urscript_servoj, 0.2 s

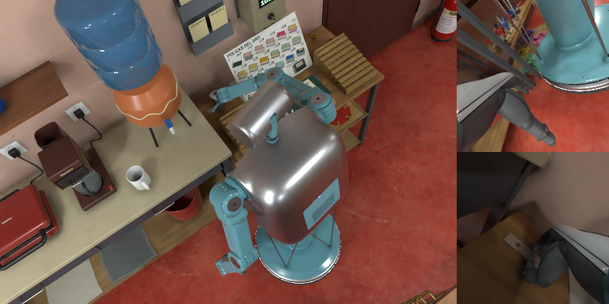R joints 81 15 -102 54 44 -47 75, 675 -143 716, 0 0 -100, 99 -17 0, 10, tips 17 29 107, 18 64 108, 6 44 70. L joints -17 14 8 52 83 -39 -128, 104 322 407, -8 12 -99, -57 81 14, 96, tips 15 12 123, 21 -106 124, 4 -106 125. Torso joints 242. Base. Camera -406 408 2327, 45 -21 -87, -67 -72 -17
servoj([1.4074, 0.2539, -1.7854, 0.9339, 0.7621, -0.8274, 1.3141]) # right
rq_move(229) # right
set_thumb([0.017, 0.029, 0.107]) # right
set_index([0.018, 0.064, 0.108]) # right
set_middle([0.006, 0.044, 0.070]) # right
servoj([-0.2889, 0.2458, 0.1421, 0.9061, 1.4519, -0.6847, -2.2294]) # left
rq_move(0) # left
set_thumb([0.015, 0.012, 0.123]) # left
set_index([0.021, -0.106, 0.124]) # left
set_middle([0.004, -0.106, 0.125]) # left
set_torso([0.242])
set_base([0.000, 0.000, 0.0000])

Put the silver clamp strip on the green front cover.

servoj([1.4060, 0.2524, -1.7857, 0.9306, 0.7628, -0.8257, 1.3128]) # right
rq_move(255) # right
set_thumb([0.017, 0.035, 0.103]) # right
set_index([0.019, 0.056, 0.105]) # right
set_middle([0.006, 0.044, 0.067]) # right
servoj([-0.2889, 0.2459, 0.1419, 0.9065, 1.4515, -0.6848, -2.2286]) # left
